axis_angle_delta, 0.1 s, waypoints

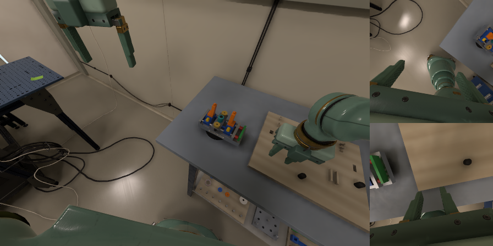R 394 -246 122, 8 -3 -100, -38 -92 0, 36. L 444 259 358, 0 0 -100, 0 -100 0, 110. Base. Camera 162 14 514, 61 12 -78, 19 -98 0

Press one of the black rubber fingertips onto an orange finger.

right position: -0.6 -5.2 -0.2; rotation: -0.71 -0.68 -0.19 1.3
left position: -0.1 0.0 0.1; rotation: 0.81 -0.58 0.06 0.1
base: 0.0 0.0 0.0
